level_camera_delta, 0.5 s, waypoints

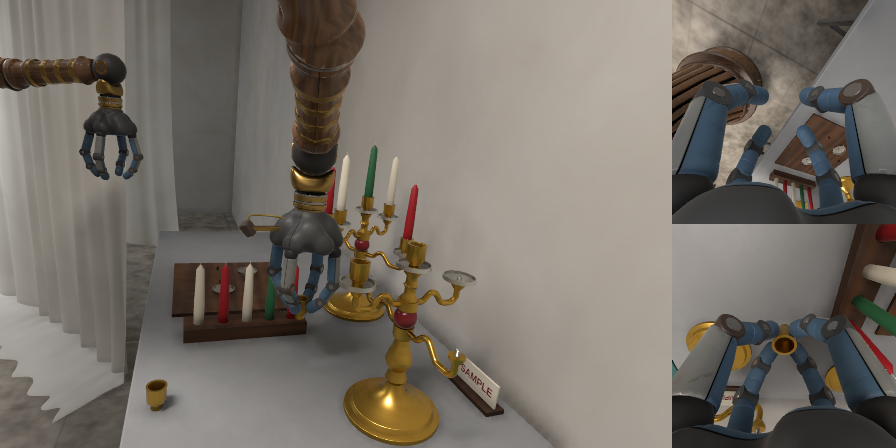R -30 333 722, 1 100 0, 38 0 93, 25, tips 0 -22 178, 23 0 179, 0 23 179, -22 0 179. L -630 209 1194, 0 100 0, -5 0 100, 59, tips 0 40 179, 39 0 179, 0 -39 179, -39 0 179. Camera 468, 3 24 97, 99 -11 0

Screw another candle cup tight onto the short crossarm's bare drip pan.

R629372489500436500485t500509496i486501493m500486493r515501493 L500500500500500500499t500501500i500500500m500500500r500500500
